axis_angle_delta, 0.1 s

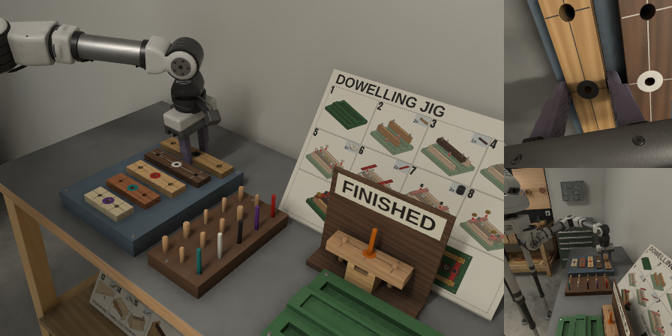R 756 -109 26, 12 -1 -99, -99 11 -12, 40. Base. Camera 43 -670 571, 73 43 -54, 53 -84 5

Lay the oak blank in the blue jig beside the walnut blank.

position: 0.0 0.0 -0.1; gripper: 5.3
base: 0.0 0.0 0.0
